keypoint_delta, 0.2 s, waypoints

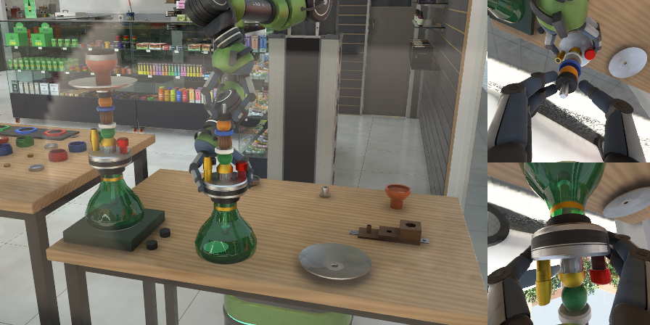R -47 401 1079, 25 62 -75, 95 0 31, 94, tips 0 -54 145, 12 58 146, -12 57 146. L -40 236 1077, -14 97 -17, 99 14 -2, 31, tips 0 24 145, 12 -24 146, -12 -24 146. Base. Camera 1277, 0 31 95, 100 0 0

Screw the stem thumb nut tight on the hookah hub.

R501500501513499503485500494t500536497i500469499m500471499 L494499504517501508512500477t500502500i500500500m500499500 B500500500
